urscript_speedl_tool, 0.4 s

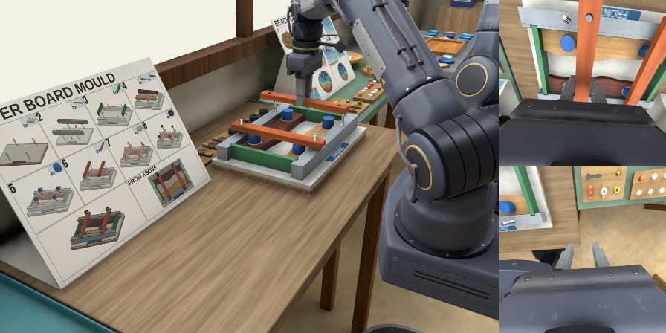R 380 323 1301, 0 100 0, 50 0 87, 36. L 137 392 1159, 0 100 0, -50 0 -87, 27. Base. Camera 515, 0 45 89, 100 0 0

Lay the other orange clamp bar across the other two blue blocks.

speedl(in_tool([0.000, 0.000, 0.000, 0.00, 0.00, 0.00]), a=5) # right
rq_move(171) # right
speedl(in_tool([0.001, -0.061, 0.003, 0.00, 0.00, 0.02]), a=5) # left
rq_move(255) # left
set_base([0.000, 0.000, 0.000])
